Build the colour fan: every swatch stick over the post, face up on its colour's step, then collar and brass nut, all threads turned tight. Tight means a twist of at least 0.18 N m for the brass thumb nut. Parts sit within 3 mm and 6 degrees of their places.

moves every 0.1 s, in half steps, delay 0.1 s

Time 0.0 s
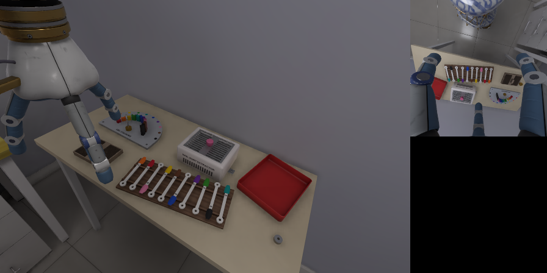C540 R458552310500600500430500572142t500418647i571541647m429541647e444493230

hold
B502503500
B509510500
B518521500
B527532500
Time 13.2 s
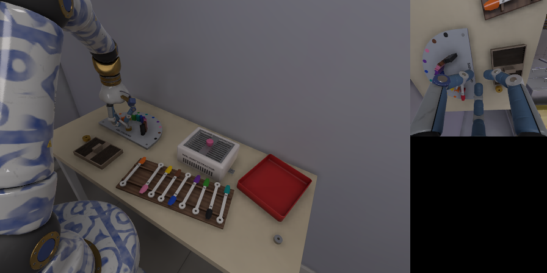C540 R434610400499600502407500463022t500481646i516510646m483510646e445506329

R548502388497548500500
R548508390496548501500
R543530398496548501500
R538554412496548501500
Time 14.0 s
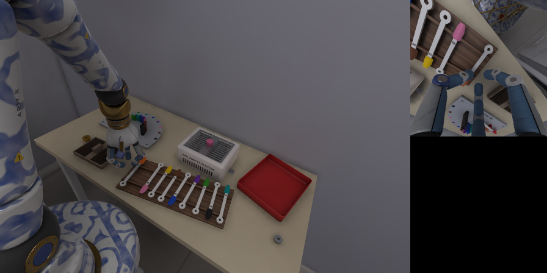C540 R449624365500600500404500528022t500481646i516510646m483510646e446498312

R499516498
R500506500499502498500
hold
R500498500500500500500
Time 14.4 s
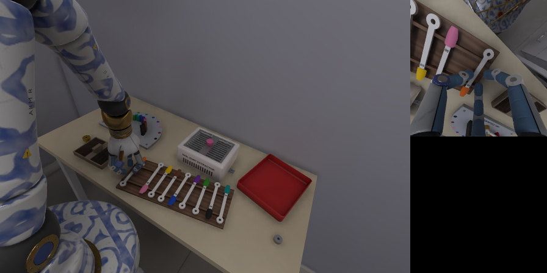C540 R450629364500600500406500533022t500481646i516510646m483510646e447500316

R500498500
hold
R500502500
R500508500
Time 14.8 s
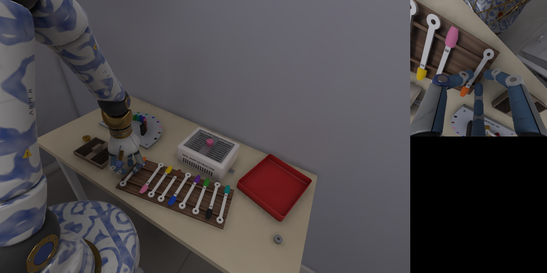C540 R450629364500600500406500533022t500481646i516510646m483510646e447500316

R500514500
R500518500
R500518500
R500514500
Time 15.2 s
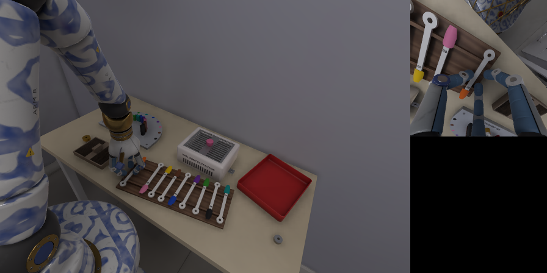C540 R450631364500600500406500533022t500481646i516510646m483510646e447501319

R500508500
R500504497
hold
R500500500
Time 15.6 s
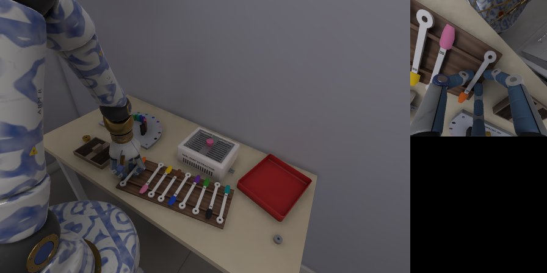C540 R450634364500600500406500533022t500481646i516510646m483510646e447502320

Rt500502500i499499500m502499500
Rt500504500i497498500m504498500
hold
Rt500504500i497498500m504498500
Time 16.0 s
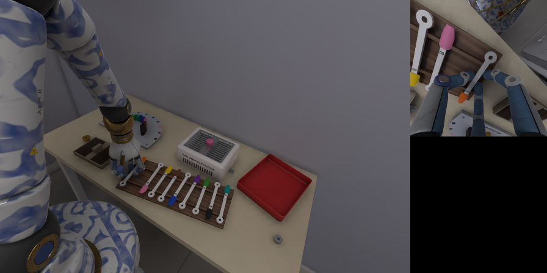C540 R450634364500600500406500533018t500484646i515509646m486508646e447502320

Rt500502500i497498500m504498500
Rt500499500i496498500m500499500
Rt500502499i499499499m502498499
Rt500504498i498498498m503497497
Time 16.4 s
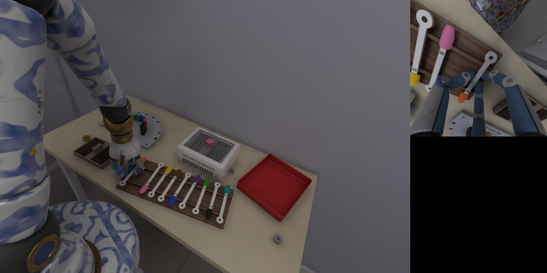C540 R450634364500600500406500533014t500484647i512508647m488507647e447502320

R500498500i498498498m504497498
R500484500t500504499
R500466500500498500500m502498499
R498436504500490500500
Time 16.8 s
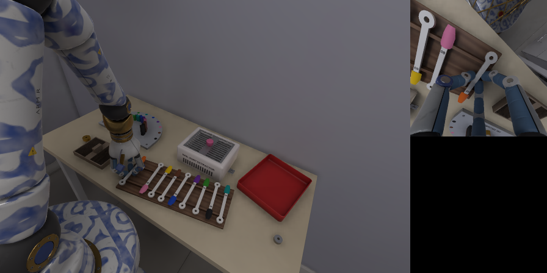C540 R450632364500600500406500533011t500485647i511507645m490507646e447501320

R494412516500482500500
R484408540500474500500
R476422566500466500500
R467450592498462501500e492514537
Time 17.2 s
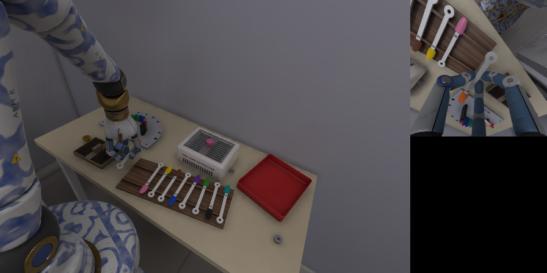C540 R447615369500600501402500519011t500485647i511507645m490507646e445497309

R461476604498462501500e495526569
R456494612499462498500e499536582
R456500612502464499500e500544583
R458502610503464500500e497550583
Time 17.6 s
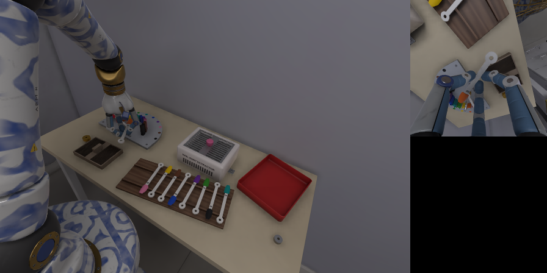C540 R439610391500600499400500492011t500485647i511507645m490507646e445501321

R458502610501462502500
R458502613502462499500
R458502610502464499500
R459500605503464500500
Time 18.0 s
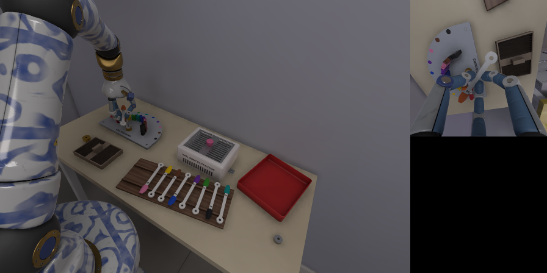C540 R431610413501600499406500466011t500485647i511507645m490507646e444513338

R463502597503466500500
R471512574503474500500
R482522547503484500500
R492518523503492500500
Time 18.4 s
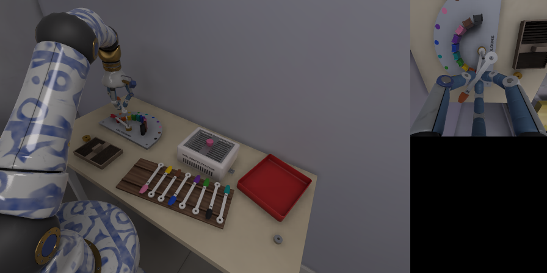C540 R424612431500600499415500447011t500485647i511507645m490507646e440529352

R497512507
R498506501t500504498i499498500m500497500
hold
hold
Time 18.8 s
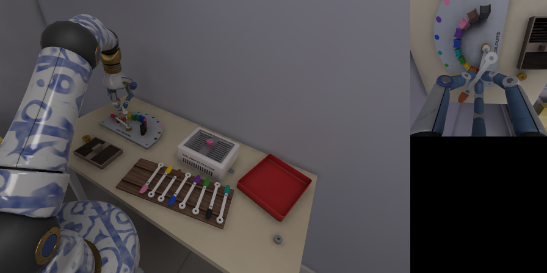C540 R423614433500600500416500446012t500485647i511508646m489507646e440533355

hold
R503504500504498499500
R503508500509496499500
R502508499
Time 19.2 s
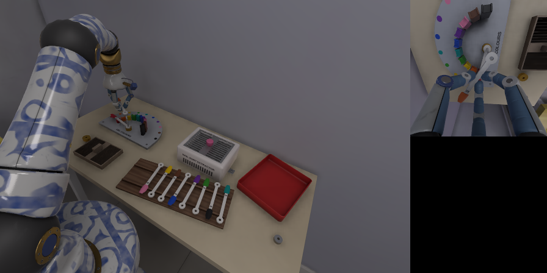C540 R423615433500600502417501445012t500485646i511508646m489507647e440532355

R500508500
R501508502
R500508500
hold
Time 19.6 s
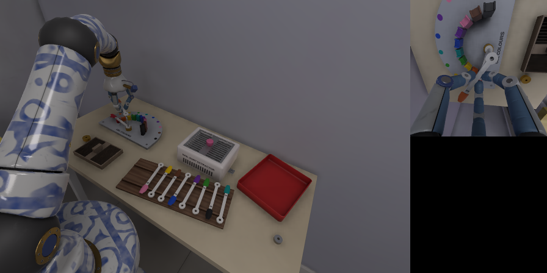C540 R423616433501600504417503444012t500485646i511508646m489507647e440531354

Rm502498499
hold
hold
R502510499
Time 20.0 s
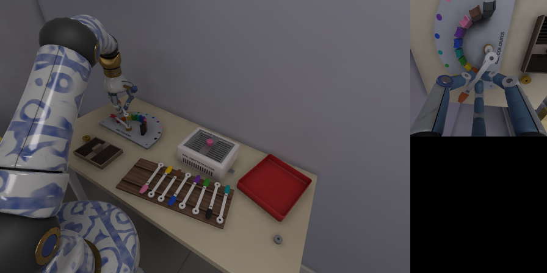C540 R423617433501600504417503444011t500485646i511508646m490507646e440531354

R502522499
R500538500
R499548498500498500500
R499546498
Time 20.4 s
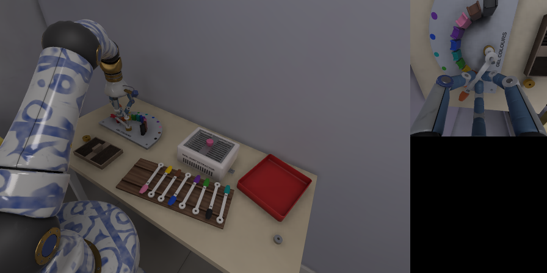C540 R423623433501600504417503444011t500485646i511508646m490507646e440533355

R502534499t500503499m501498499
R500520500t500501500i500499500m500499500
R500510500t500499500i501500500m499500500
R500504500t500499500i501501500m498501500
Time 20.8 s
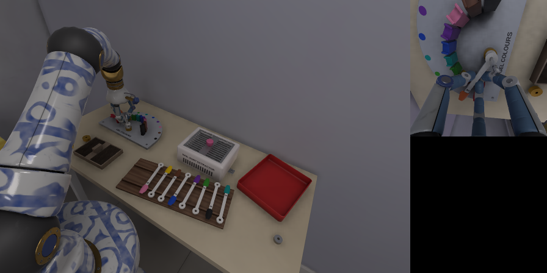C540 R423629433501600504418503443012t500485647i511508646m490507647e440536357

Rt500498500i502501500m498501500
Rt500498499i503502500m497502500
Rt500497499i504502500
Rt500499500m498501500
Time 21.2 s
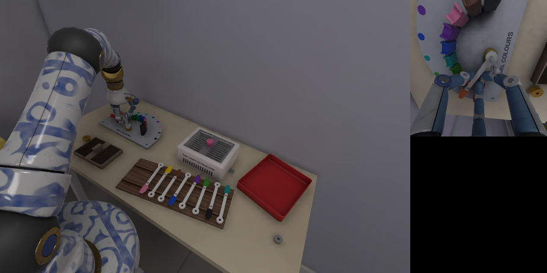C540 R423629433501600504418503444017t500482646i513509646m487509646e440536357

R500500500499500498500
R498502501488502494500i501500500
R498504504476502487500
R496506505470502485500m499501500
